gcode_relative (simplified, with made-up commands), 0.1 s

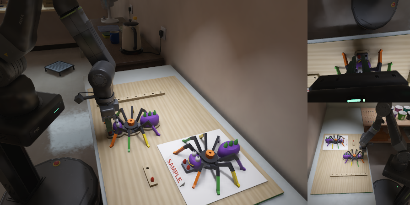R 436 2 865, 0 0 -100, -51 86 0, 16. Base. Camera 708 -548 1399, -14 81 -57, 98 19 2

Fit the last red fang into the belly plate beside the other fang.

G91 G1 X4.7 Y-4.3 Z10.8
